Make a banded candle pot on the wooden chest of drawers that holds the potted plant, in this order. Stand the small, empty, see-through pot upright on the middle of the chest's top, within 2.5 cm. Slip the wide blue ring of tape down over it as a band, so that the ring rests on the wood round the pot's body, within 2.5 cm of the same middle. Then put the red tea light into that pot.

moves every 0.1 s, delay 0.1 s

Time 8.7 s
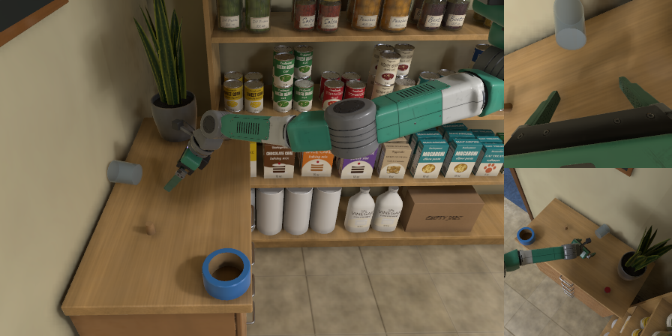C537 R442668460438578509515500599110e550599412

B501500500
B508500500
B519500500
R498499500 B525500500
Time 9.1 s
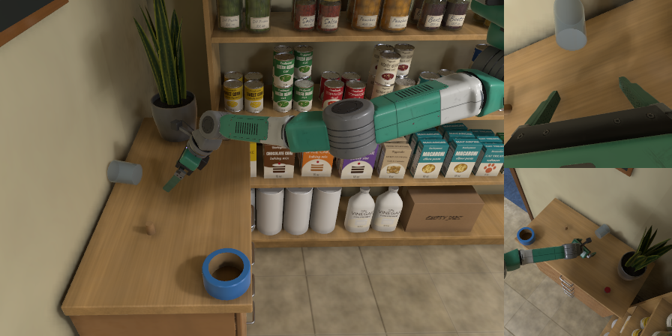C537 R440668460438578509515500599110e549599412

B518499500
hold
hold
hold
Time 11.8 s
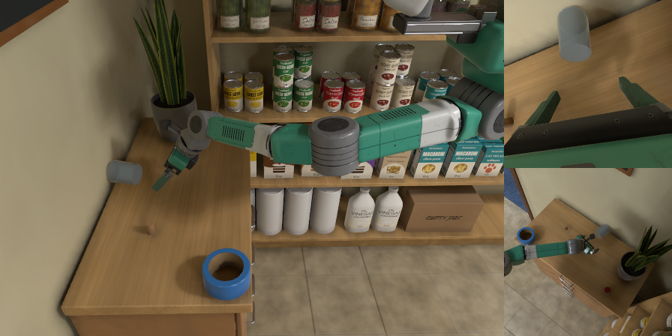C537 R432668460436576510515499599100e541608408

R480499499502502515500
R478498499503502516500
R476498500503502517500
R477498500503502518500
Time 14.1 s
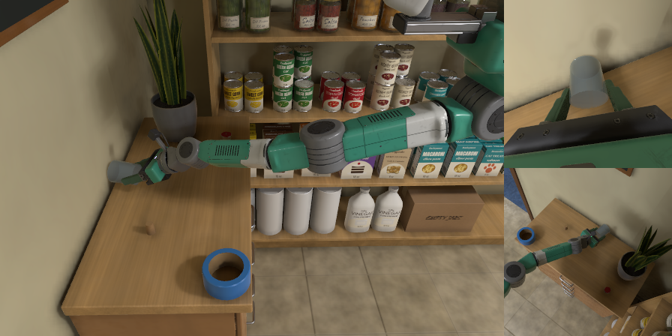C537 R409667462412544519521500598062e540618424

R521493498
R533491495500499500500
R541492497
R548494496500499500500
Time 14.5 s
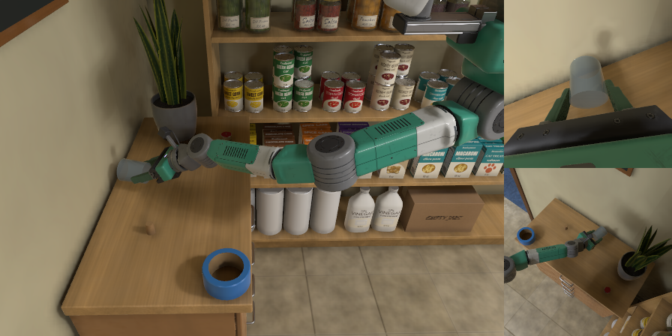C537 R419665461412544518520500598062e543619411

R550497495
R551499496501499500500
R550501496
R550501496500499500500e523510468
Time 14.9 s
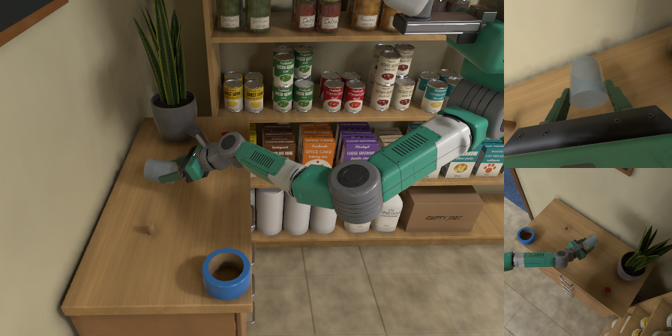C537 R439664459412544517518500598062e552624392

R550501495
R550501495500499500500
R551501495
R550501496500499500500
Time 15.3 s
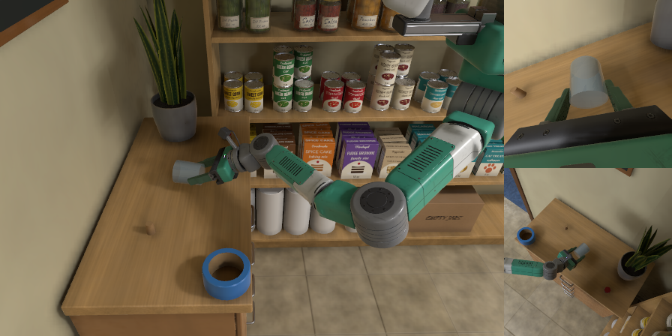C537 R459664457411544516517500599062e561629380

R549501496
R543504497500499500500
R535507497
R524508498
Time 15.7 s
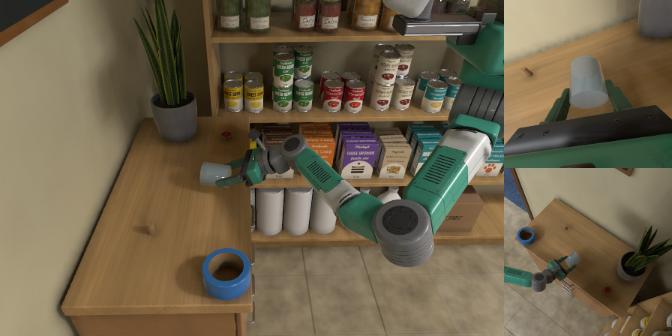C537 R478664455411543514516500599062e571633372

R516508498
R508505500
R503502500
hold
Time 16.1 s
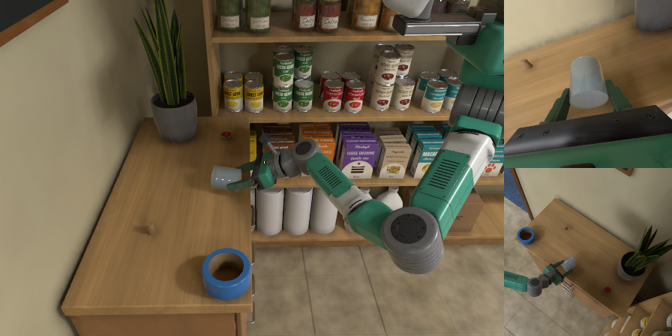C537 R484667455411544514516500599062e576636369

hold
hold
R500500500500500500529
hold
hold
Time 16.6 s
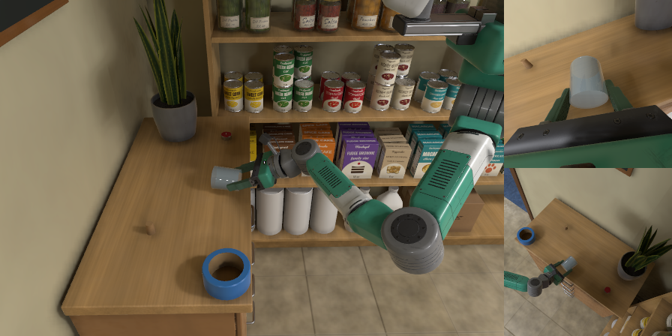C537 R484667454411544514516500599070e576636369

hold
hold
hold
R498501501499500496500
R494503501498500491500
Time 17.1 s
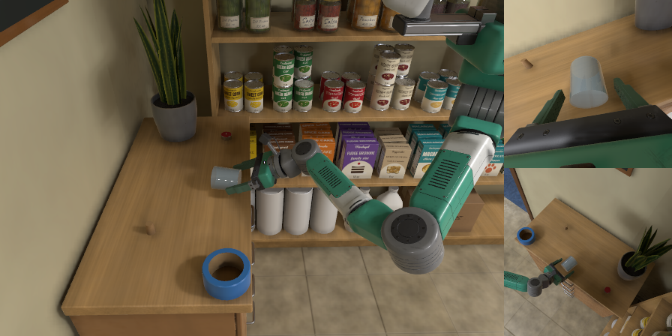C537 R484667454411544514516500599091e576636369

R490503501498500486500
R488504501497500483500
R488504502497501481500
R488504503497501480500
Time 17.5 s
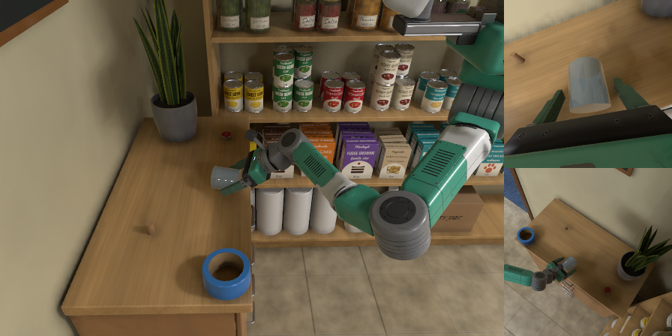C537 R480669455422561512516501599091e568627371

R493503502497500480500
R497502501497500480500
R501502500497500480500
R502501499497500480500
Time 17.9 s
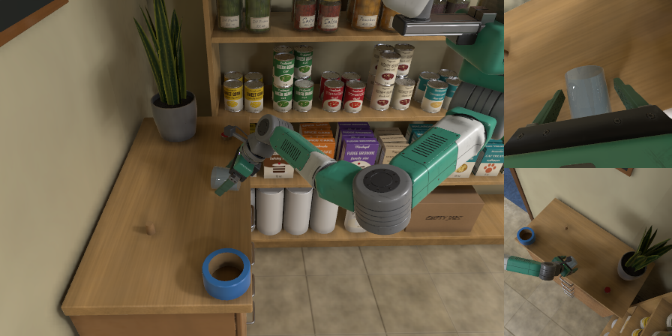C537 R477670455441580510517500599091e559616377

R503501499496500480500
R503501499496500480500
R503501500497500480500
R503501500497500480500
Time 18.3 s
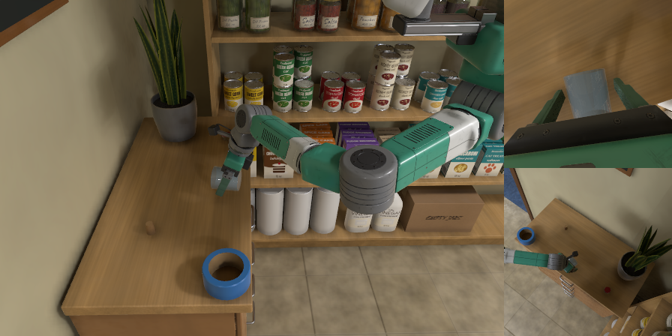C537 R478671455465594505517500599091e553609383

R503501500497500480500
R503500500497500480500
R504500500496500480500
R503500500496500480500
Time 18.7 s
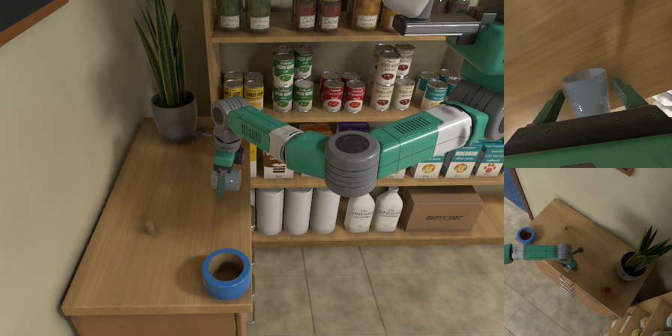C537 R479671455493600502517500599091e547607393

R503500500496500480500
R503500499497500481500
R503500499497500482500
R502500499497500484500
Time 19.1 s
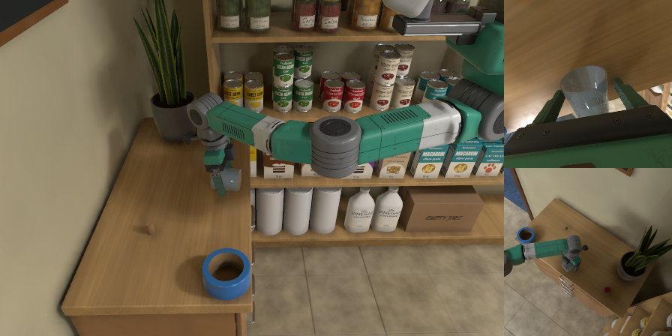C537 R481671455520598497517500599091e541607407

R501499500497500487500
R502499500497500490500
hold
hold
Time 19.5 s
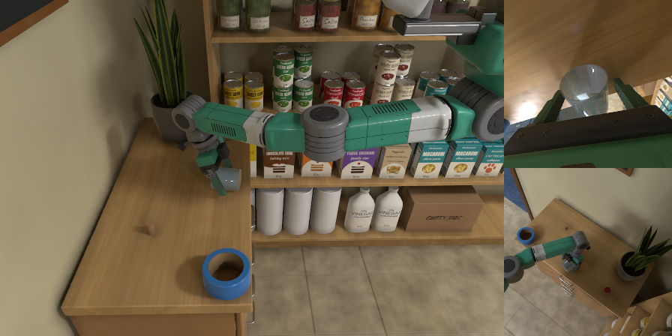C537 R481670455537593494517500599091e538608423

R500500499500500500500
hold
hold
R500500500500500500468
hold
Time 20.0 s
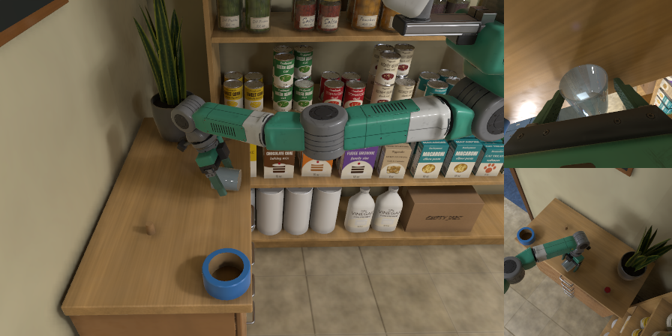C537 R481670455537593494517500599088e538608423

hold
hold
hold
hold
R499497500500500504500
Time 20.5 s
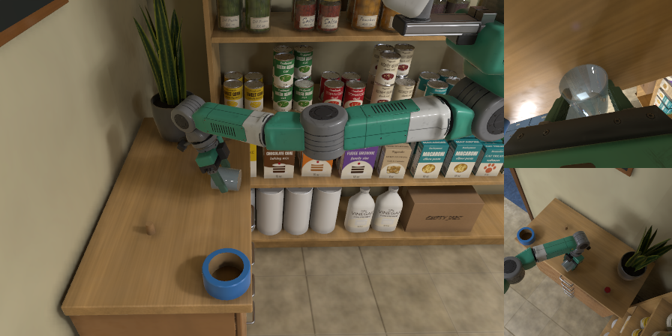C537 R481670455537593494517500599063e538608423

R498494500501500508500
R496490500502500513500e505489465
R495488501503500516500
R493485501503500518500
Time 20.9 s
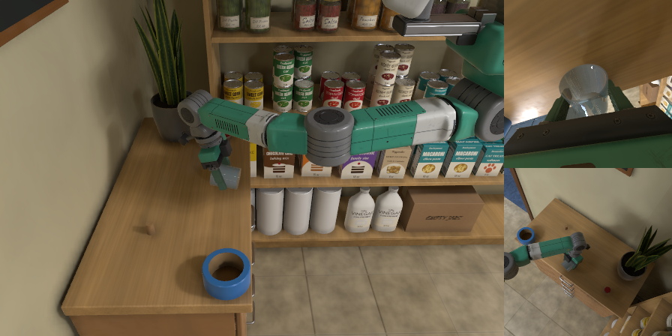C537 R480668455524597495517501599063e539606415

R492485501504500519500
R488485502504499520500
R486488501504499519500
R482490502503500519500
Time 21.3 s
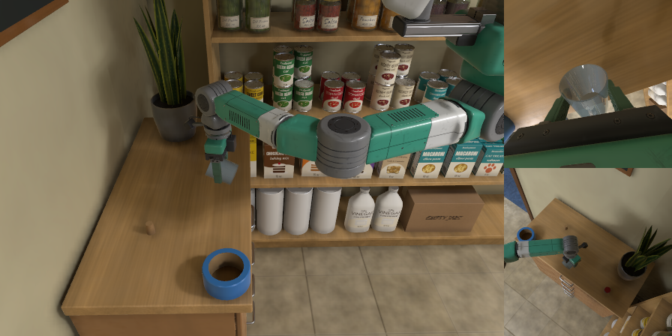C537 R476661456495600500516501599063e544602399

R481493503503500519500
R480496503503500520500
R479498503503500520500e507502486
R479498503503500519500e508503486
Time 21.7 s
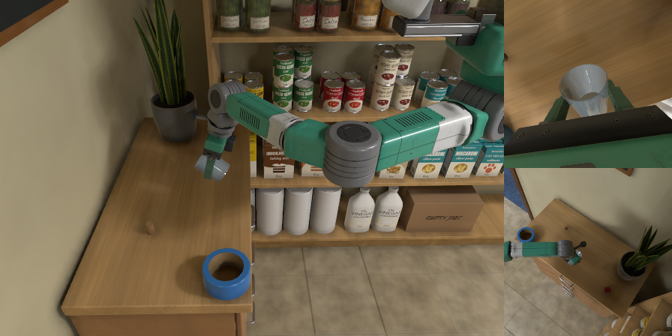C537 R468659457468595504516501599063e547602393

R479498502503500520500e506505489
R480499502503500520500e508509487
R479498502504500520500e507509489
R480500503503500519500e506514492
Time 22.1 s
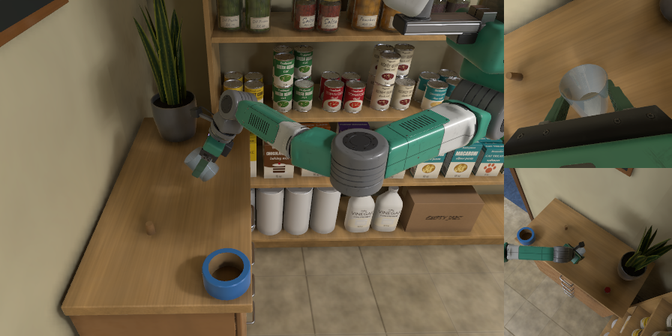C537 R460658458447584508515501599063e549604389

R480498502503500520500e506515493
R480498502503500520500
R480498502503500520500
R481498502503499520500
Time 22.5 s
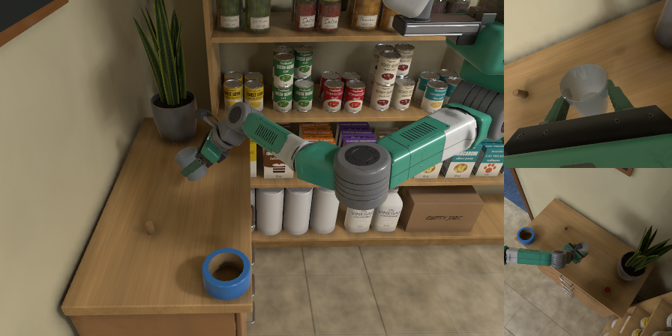C537 R452658459426567511515500599063e551610387

R481499502503499520500
R482503502503500518500
R484507501502500516500
R489513501501500510500
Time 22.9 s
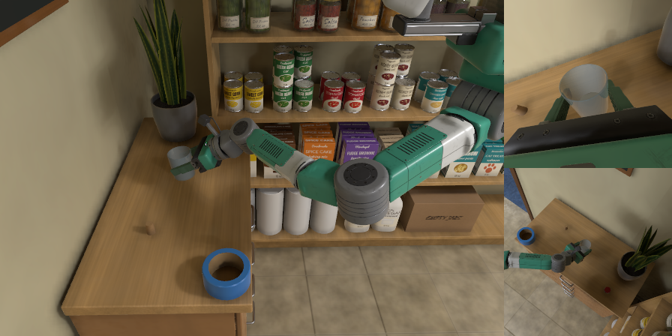C537 R445658460412546514515500599063e553620387

R494517500
R497513500
R499507499
hold
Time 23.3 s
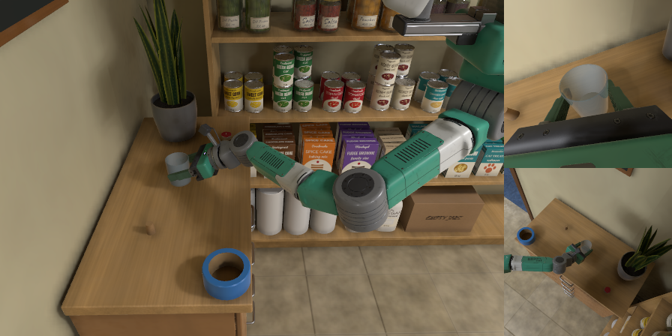C537 R442663460410540514515500599063e554627389

hold
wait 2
R500503500
R500506500
R501508500
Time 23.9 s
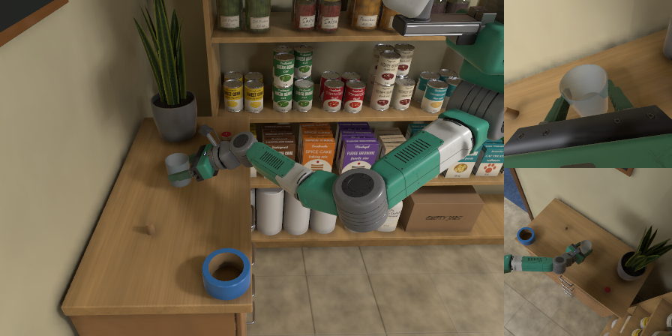C537 R442663460410540514515500599063e554628389

R501507500
R500505500
hold
R500501500
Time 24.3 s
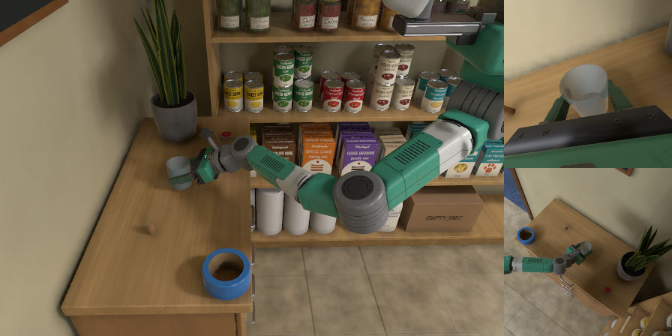C537 R443666460409540514515500599063e555629390

hold
hold
R500501500500500500540
R500501500500500500540
R500500500500500500534
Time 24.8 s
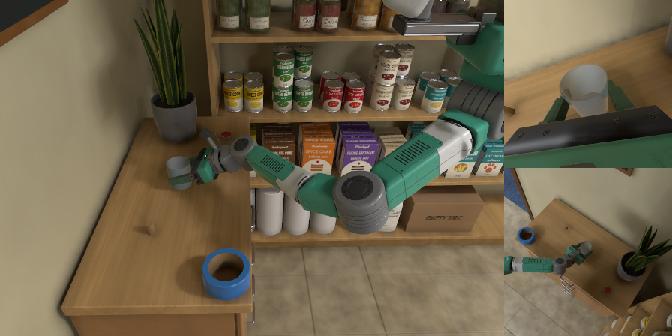C537 R443666460409540514515500599076e555630390

hold
hold
hold
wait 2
R508492499
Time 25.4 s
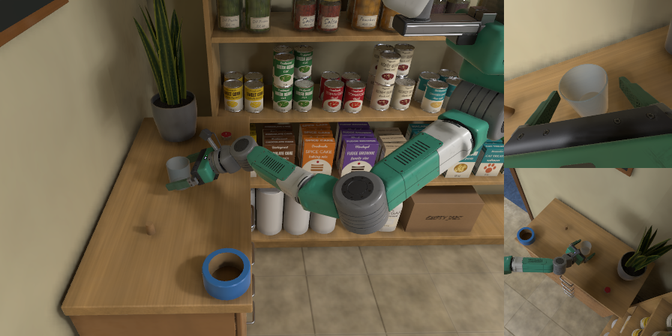C537 R443666460409540514515500599110e555630390

R517484498
R527475495
R533468495
R537465491
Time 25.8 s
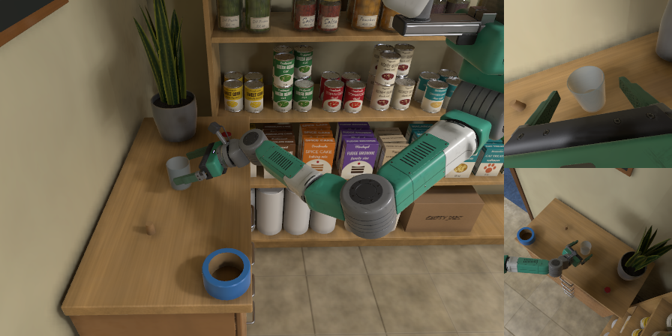C537 R451659459409540514515500599110e557628385

R538467487500499499500
R537475475500496497500
R533485463501493494500
R527495452501491492500
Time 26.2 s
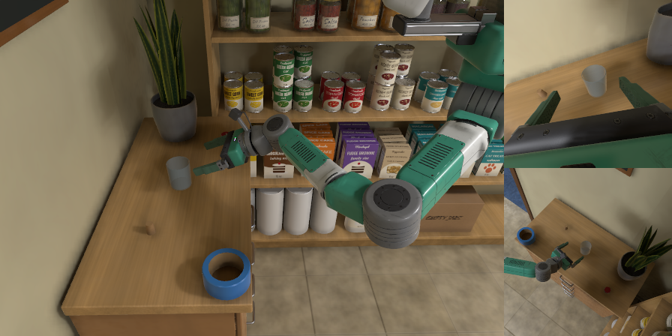C537 R465647451410542511512500599110e564622373

R523502447501490490500
R520505446501489490500
R520506445502489490500
R521507446502489490500
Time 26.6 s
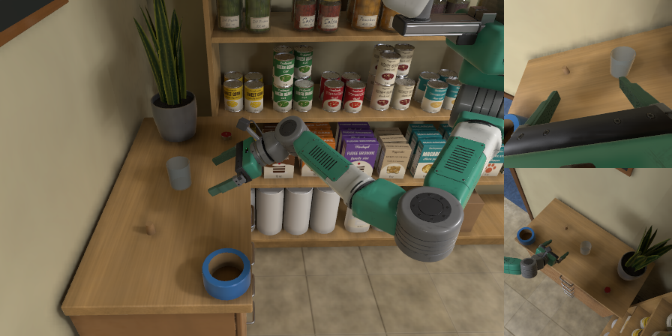C537 R475648430415553499498497600110e575617362

R521507445501489490500
R521506447501489489500
R521506446501489489500
R521506445501489490500
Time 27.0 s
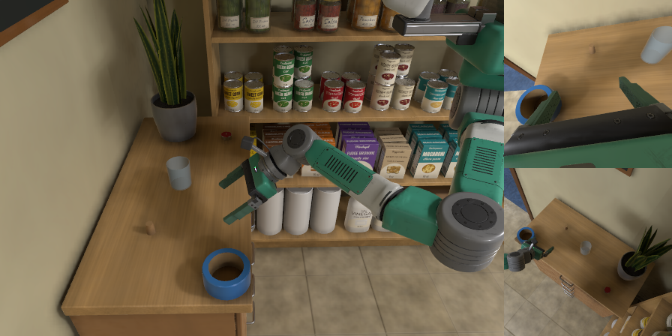C537 R484650406426566487481497598110e589612353

R521507446501489490500
R520506449501490490500
R518505454501491491500
R515504465501493493500
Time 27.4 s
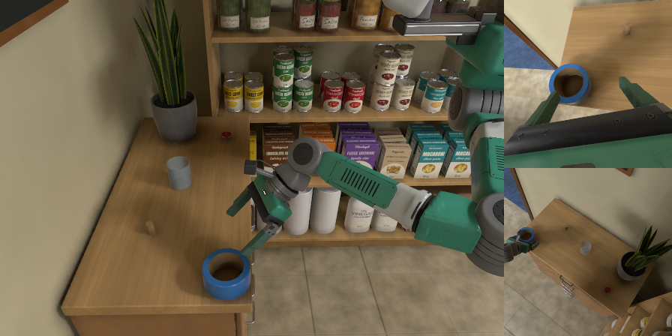C537 R491653388436574480468499595110e598609349

R510502476500495496500
R505501488500497498500
hold
hold
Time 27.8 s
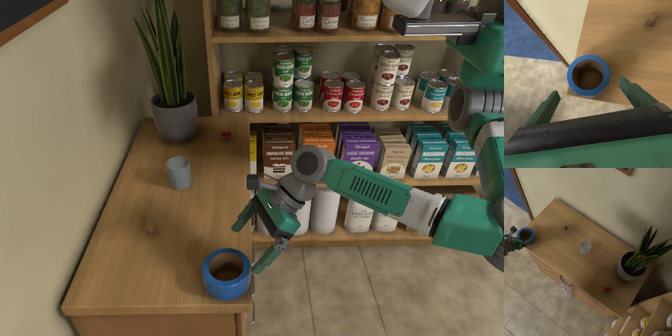C537 R495654379441577476462500593110e603607347

hold
R495508498
R489517496
R483525494
R480528493
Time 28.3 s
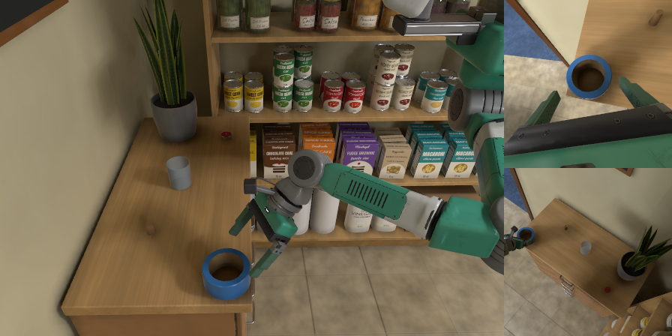C537 R493657378441577476462500593110e602609347

R480527492
R482524493
R487518495
R491513497
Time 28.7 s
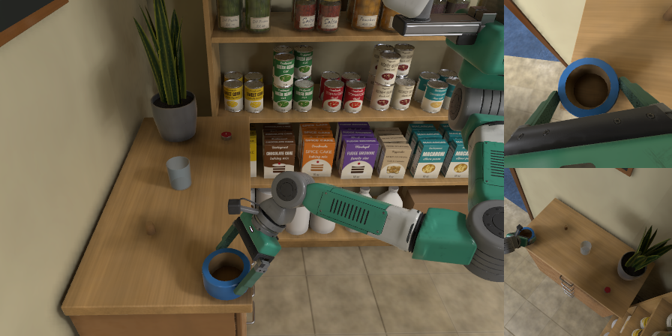C537 R485667375442578476462500593110e596614350

R495506498
hold
hold
hold
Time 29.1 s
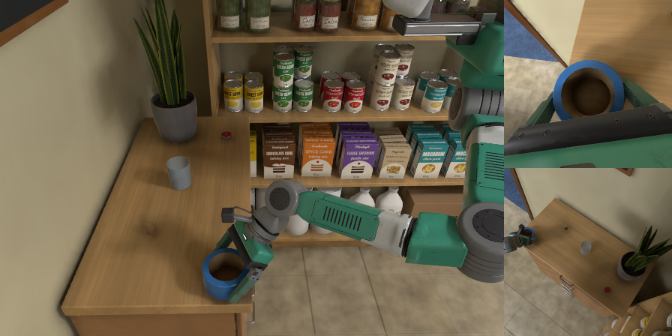C537 R483671374441577476462500593110e595616351

R500500500500500500478
hold
hold
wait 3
R499488501500502500500
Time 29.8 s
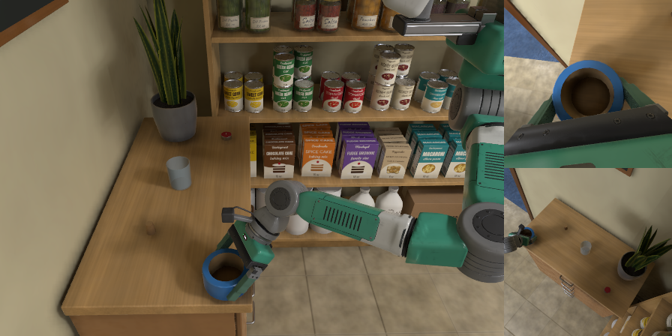C537 R483671374441577476462500593102e595616351

R498476505500504500500
R492465516500506500500
R486463529500507500500
R480470543500508500500
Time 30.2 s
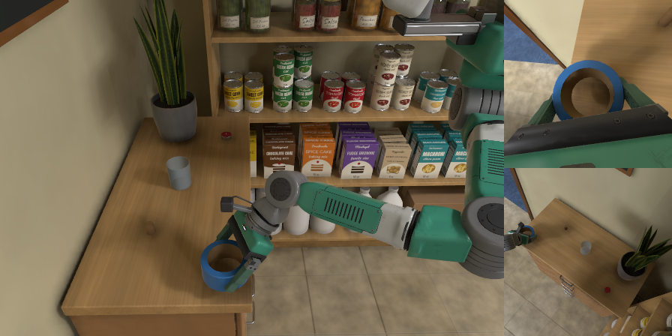C537 R482663377440577479467500594102e594612350

R477479550500509500500
R475485554500510500500
R474487554500510500500
R474487554500509500500
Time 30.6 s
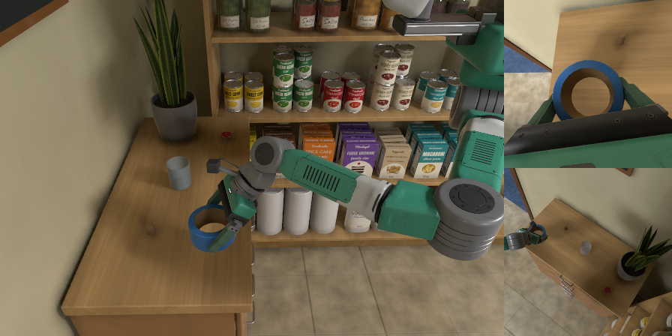C537 R473653395439578486478500598102e581606356

R475486554500509501500
R476487554500509501500
R476488553500509500500
R475490554500509500500e468491532
